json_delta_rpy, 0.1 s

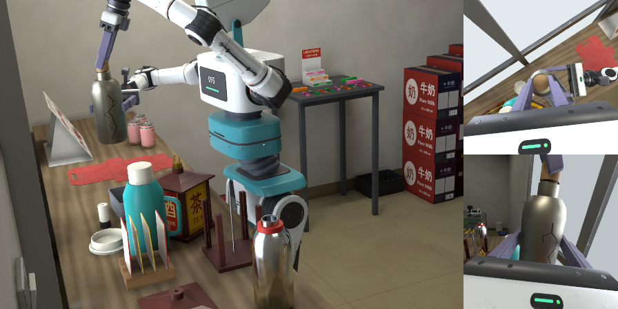R 503 -27 381, 55 84 1, 84 -55 0, 94. L 503 -30 521, 34 -21 -92, -52 -86 0, 37. Base. Camera 946 1778 783, -41 -86 -31, -89 45 -7

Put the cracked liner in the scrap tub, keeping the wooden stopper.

{"right": {"position": {"x": 0.0, "y": 0.2, "z": -3.0}, "grip": 0.66}, "left": {"position": {"x": -0.3, "y": 0.1, "z": 4.9}, "grip": 0.00}}
